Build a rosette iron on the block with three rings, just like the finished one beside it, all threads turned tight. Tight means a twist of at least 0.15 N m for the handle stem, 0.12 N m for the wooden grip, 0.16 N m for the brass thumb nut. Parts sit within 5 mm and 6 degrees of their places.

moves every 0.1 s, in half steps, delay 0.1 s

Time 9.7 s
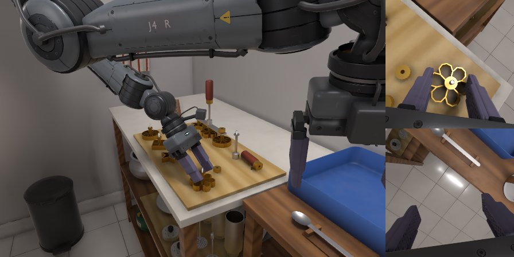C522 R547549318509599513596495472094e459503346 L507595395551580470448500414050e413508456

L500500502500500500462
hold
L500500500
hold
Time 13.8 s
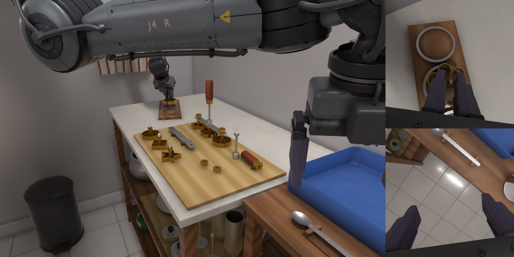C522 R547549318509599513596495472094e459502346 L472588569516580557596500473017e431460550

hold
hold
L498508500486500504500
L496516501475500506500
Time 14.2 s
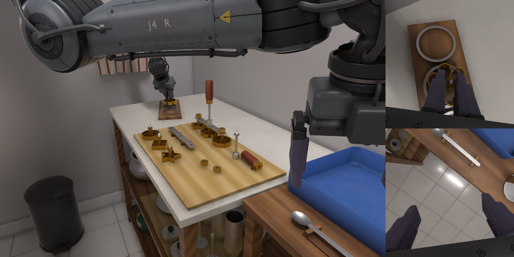C522 R547549318509599513596495472094e459502346 L471589569516581556596500472017e431460550

L496514503482500505500
L498510502
L502508500
L503504504502500500500
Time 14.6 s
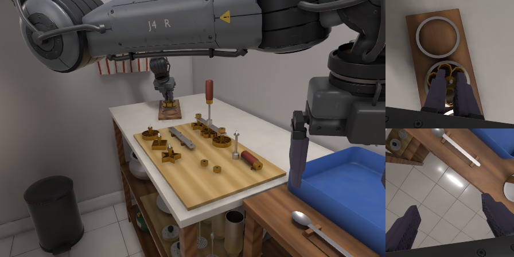C522 R547549318509599513596495472094e459502346 L471592570513587547596500472017e431460550

L501504504508500497500e508508497
L500506498514500496500
L499508494516500496500
L497508494514500496500
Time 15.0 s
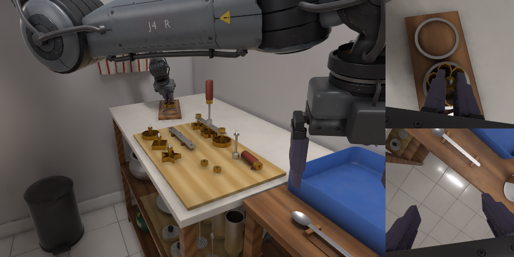C522 R547549318509599513596495472094e459503346 L471593570515583553596500472017e432462549

hold
hold
hold
hold
hold
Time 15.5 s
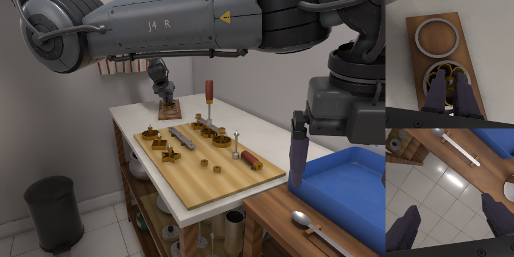C522 R547549318509599513596495472094e459503346 L471594569516581557596500472017e432464548

L500500500500500500529
hold
L500502500
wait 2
L500500500
hold
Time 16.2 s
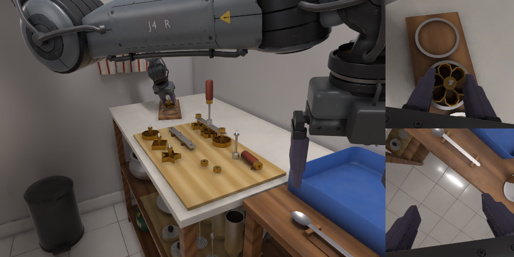C522 R547549318509599513596495472094e459503346 L471594569516581557596500472046e432465548

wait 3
L501464482498504502500
L504432457497512505500
L515446425495530509500
L526478391492548513500
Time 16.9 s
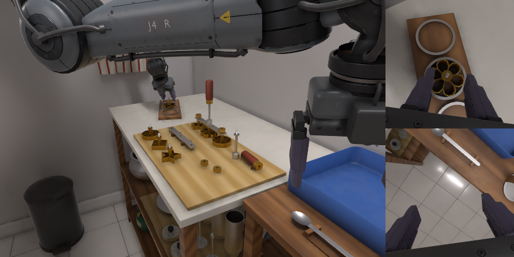C522 R547549318509599513596495472094e459503346 L472585563518582554594502465046e431456552

L529496370490556514500
L529498372492556511503
L530498374495558509500
L532498374497558507500
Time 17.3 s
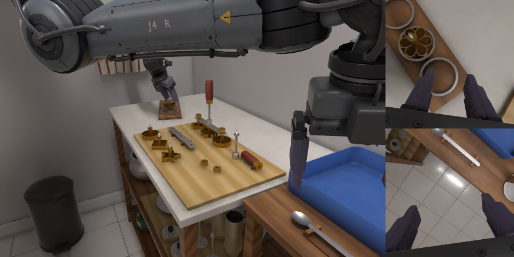C522 R547549318509599513596495472094e459503346 L478583535530587539571507430046e433459550

L529498372497558505500
L527498373498560502500
L523498373498560502500e529532477
L519498372498560500500e533530477
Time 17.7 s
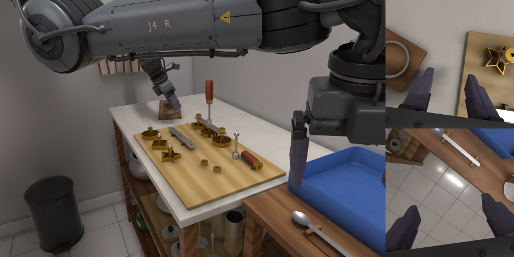C522 R547549318509599513596495472094e459503346 L484583507541589521533508406049e438465546

L515498370498560500500
L507498370498560500500
L500496368498560498500
L497496369495560497500
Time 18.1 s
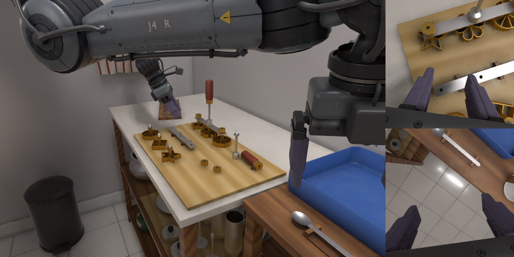C522 R547549318509599513596495472094e459503346 L486582478545589500487506401049e445473540

L491496370491560497500
L485496373491558497500
L482496383491554495500e535524464
L481498402489546496500e532518469
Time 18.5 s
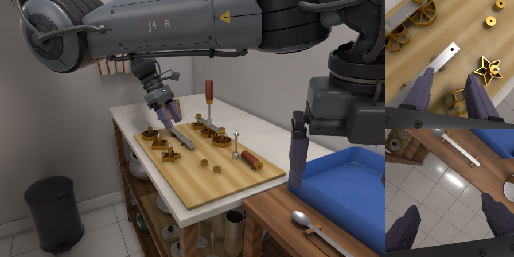C522 R547549318509599513596495472094e459503346 L484582452543588478450503414049e450478534

L483498430491532495500
L487498453493522497500
L492498477
hold
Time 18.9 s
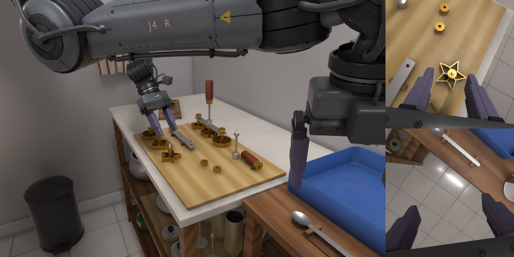C522 R547549318509599513596495472094e459503346 L480581434537584461428500431049e455481528

L500500500500500500500
hold
L502504500
L506524497
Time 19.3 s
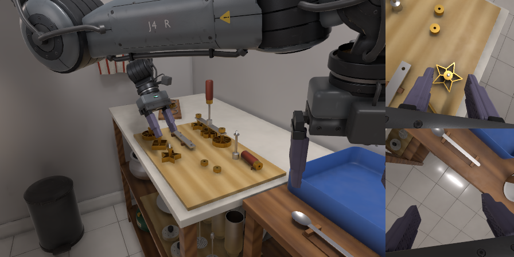C522 R547549318509599513596495472094e459503346 L480581434537584461428500431049e455481528

L507546493
L508550489
L507544491
L505534493
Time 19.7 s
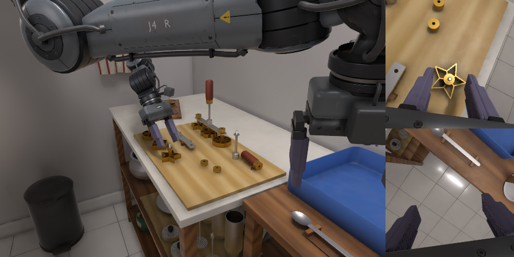C522 R547549318509599513596495472094e459503346 L482590433537584461428500431049e456485524

L505524495500500500460
L504512497500500500460
L500506500500500500460
hold
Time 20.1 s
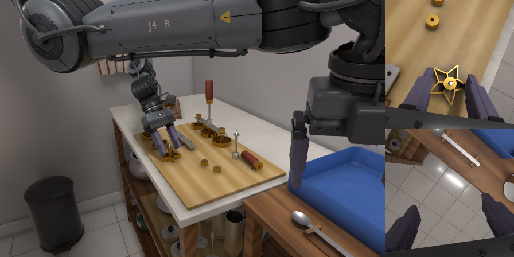C522 R547549318509599513596495472094e459503346 L483595432537584461428500431045e456488520

L500500500500500500462
L500500500
hold
hold
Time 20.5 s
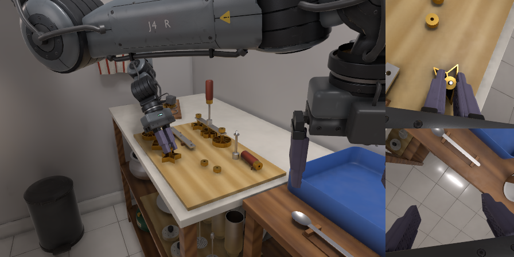C522 R547549318509599513596495472094e459503346 L483595432537584461428500431016e456488520

hold
hold
hold
L500472500
L500444500
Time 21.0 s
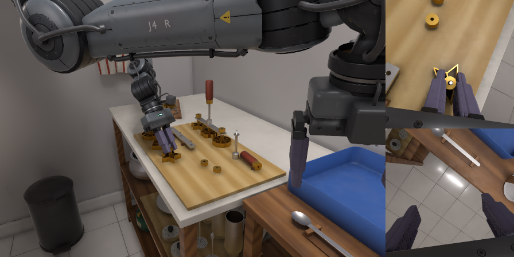C522 R547549318509599513596495472094e459503346 L482593431537584461428500431016e456487521

L502428502
L501422504
L498422516501494504500
L499430536501486508500
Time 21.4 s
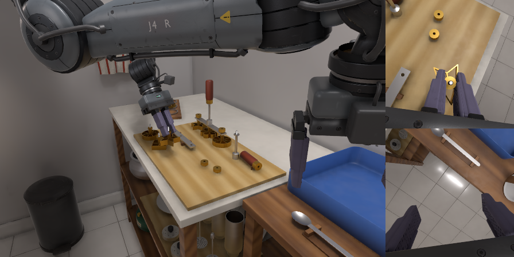C522 R547549318509599513596495472094e459503346 L483576433537585462429499430016e456480530

L495450572502474514500
L491470602503462520500
L490486619503456522500e468438555
L490494623505452519500e467440547
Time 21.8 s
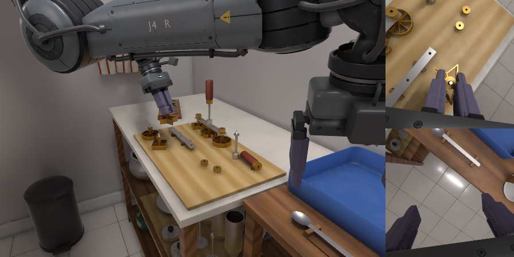C522 R547549318509599513596495472094e459503346 L481568454534590473450493413016e449467542

L488498623505450518500e464442542
L486502623507452517500
L488502625506450515500
L490502625508450511500
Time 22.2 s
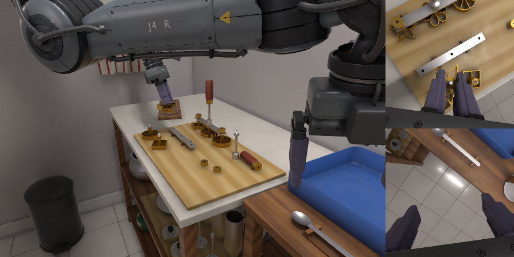C522 R547549318509599513596495472094e459503346 L479568482529595489487493401016e441455551

L488506623507450509500
L488506623509448509500
L490506625509448507500
L490506625510450502500
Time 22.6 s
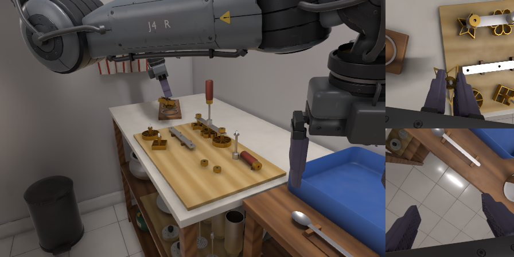C522 R547549318509599513596495472094e459503346 L477569506525597504522498402016e436447554

L486506625510450500500
L486504623512448500500
L488504623512448498500
L490504623513450494500
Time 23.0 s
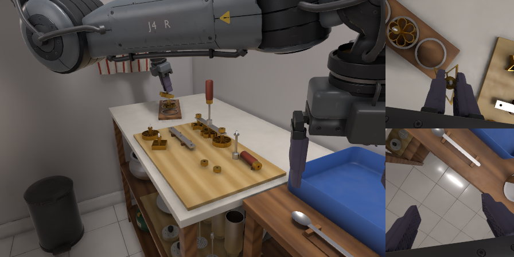C522 R547549318509599513596495472094e459503346 L474570537519596523562506422016e431440556

L488504625513452492500
L488504623515452492500
L490504623515450490500
L490504621516452487500
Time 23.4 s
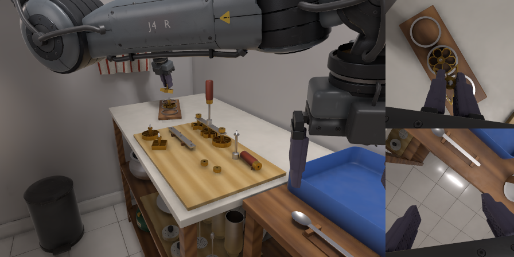C522 R547549318509599513596495472094e459503346 L472571562514592537585508447016e430439556

L487506617516456485500
L490512607514460486500
L492526580510470488500e519534491
L495542549509482493500e524544486
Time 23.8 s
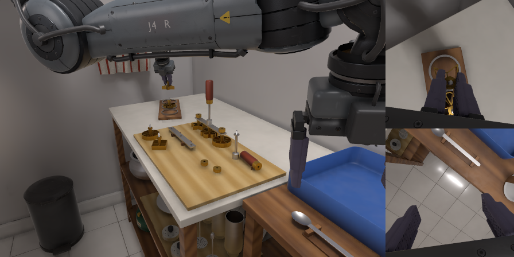C522 R547549318509599513596495472094e459503346 L469574586509586550598502478016e431442556

L499554522505490495500e530552483
L499558504e521552481
L502544500e516542483
L498530498
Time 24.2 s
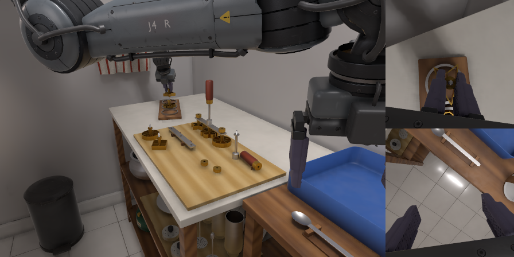C522 R547549318509599513596495472094e459502346 L469586591508584554599500485016e437455551

L502514500
hold
hold
hold
L498510500486500502500
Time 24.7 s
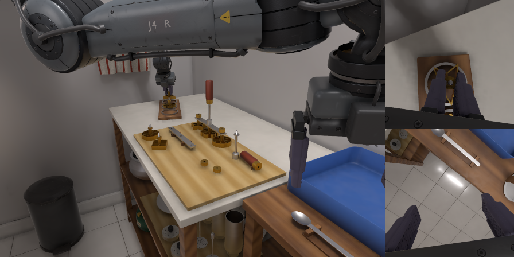C522 R547549318509599513596495472094e459503346 L469588591508584554599500484016e438457550

L498518502476500504500
L498514502482500503500
L500510500
L500508500500500500500
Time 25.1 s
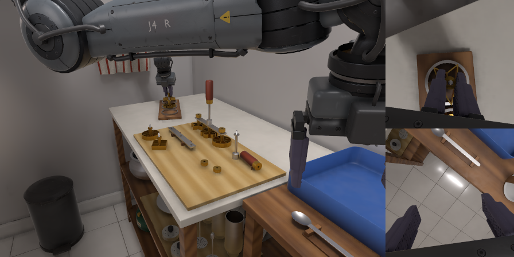C522 R547549318509599513596495472094e459503346 L469591592507590543599500484016e439458550

L501504504504500499500
L501504504510500499500
L500506498514500498500
L499508494514500498500
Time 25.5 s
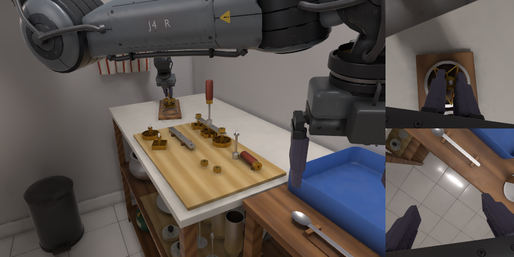C522 R547549318509599513596495472094e459503346 L469593592507588547599500484016e439460549

L499508494512500498500
L500504498508500499500
L500502500
hold
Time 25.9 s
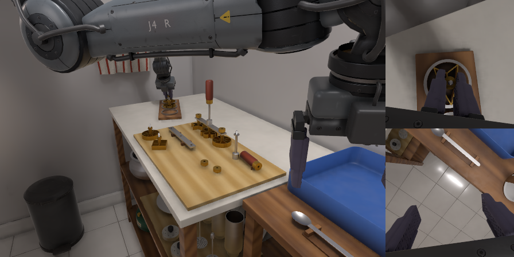C522 R547549318509599513596495472094e459503346 L469594591508584554599500484016e439462548

hold
L500500500500500500529
hold
hold
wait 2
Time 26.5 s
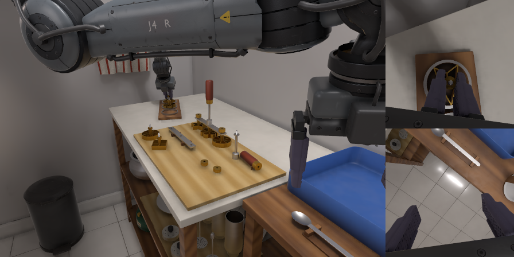C522 R547549318509599513596495472094e459503346 L469594591508584554599500484022e439462548

hold
hold
hold
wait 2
L498464484498504502500
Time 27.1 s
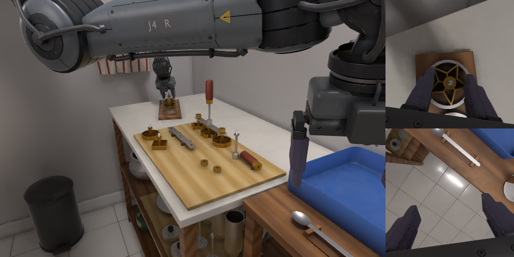C522 R547549318509599513596495472094e459503346 L469594591508584554599500484045e439462548

L497432464499510504500
L494438436501524508500
L491462400502540512503
L486478381500548514500
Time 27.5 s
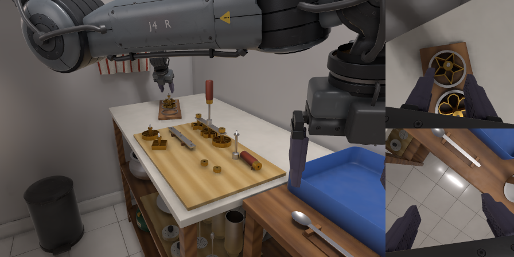C522 R547549318509599513596495472094e459503346 L467582577513584552594506467045e434449554

L488482380500550514500
L488486380498552512500
L488490378496552513500
L488494378496552511500
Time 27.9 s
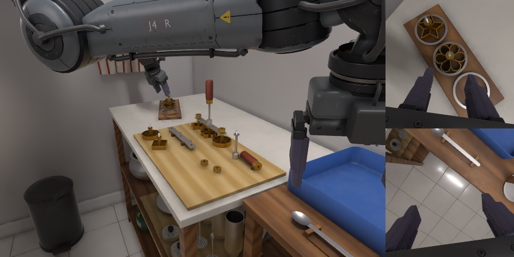C522 R547549318509599513596495472094e459503346 L464579550523587544573514433048e432447554

L489496376495554509500
L489498376493554507500e511522492
L489502376493556505500
L491504376490558501500
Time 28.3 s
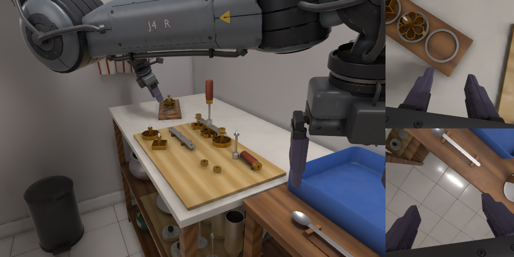C522 R547549318509599513596495472094e459503346 L462578522533590528539514409048e434452553

L487506375490556498500
L488508376489556494500
L490508378487556492500
L492508392488550490500e518546475
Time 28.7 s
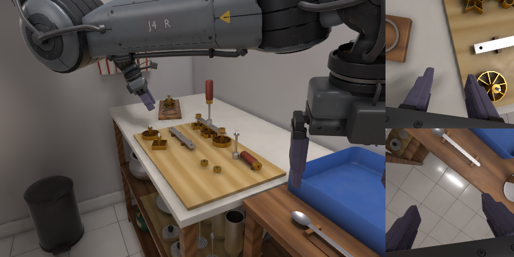C522 R547549318509599513596495472094e459503346 L459580498542591507503506400048e436460549

L492508408490542489500
L494506432493532491500
L493504456495522495500
L497502480497510496500
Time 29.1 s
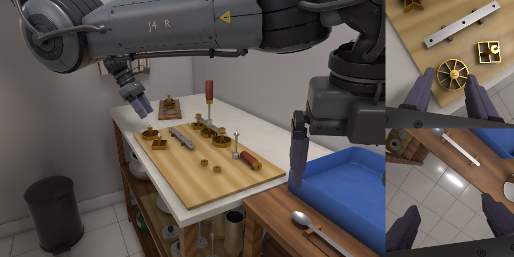C522 R547549318509599513596495472094e459503346 L457581480547587488474500403048e439469544

L501500494
hold
hold
hold
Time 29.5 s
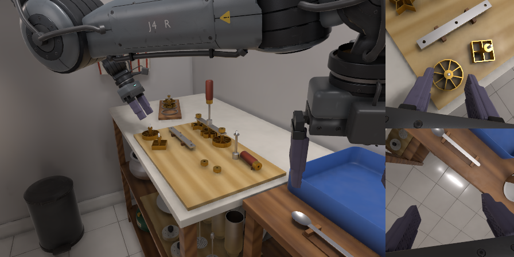C522 R547549318509599513596495472094e459503346 L457581478548587486471500404048e439470544

hold
L506526499
L510550497
L511552492
L509544495
